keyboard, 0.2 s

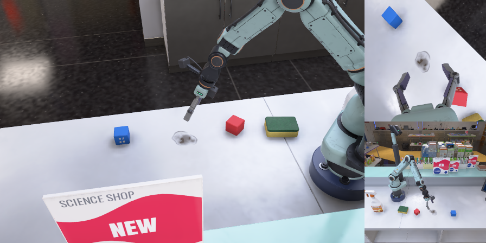R -1 611 747, -37 93 10, 37 4 93, 74. Camera 721, -3 66 75, 100 5 0

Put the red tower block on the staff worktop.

> d48 r2 w1 e6 l2
